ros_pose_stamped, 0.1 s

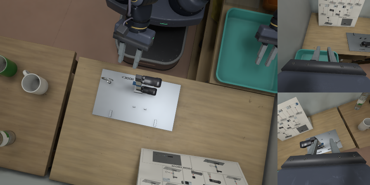R 474 -30 338, 66 -7 -75, -21 -97 -9, 40. L 352 431 237, 77 0 -64, -1 -100 0, 24. Base. Camera 658 45 1104, -12 -3 -99, -21 98 0
right_pose: {position: {x: 0.4736, y: -0.0304, z: 0.3377}, orientation: {x: -0.928, y: 0.116, z: -0.355, w: 0.004}}
right_gripper: {position: 0.0402}
left_pose: {position: {x: 0.3523, y: 0.4311, z: 0.2367}, orientation: {x: -0.906, y: 0.004, z: -0.423, w: 0.001}}
left_gripper: {position: 0.0243}
base: {forward: 0.0000, left: 0.0000, turn_left: 0.000}

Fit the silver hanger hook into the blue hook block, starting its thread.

right_pose: {position: {x: 0.4788, y: -0.0617, z: 0.3134}, orientation: {x: -0.925, y: 0.231, z: -0.301, w: 0.001}}
left_pose: {position: {x: 0.3526, y: 0.4310, z: 0.2366}, orientation: {x: -0.906, y: 0.004, z: -0.423, w: 0.001}}
base: {forward: 0.0000, left: 0.0001, turn_left: 0.000}
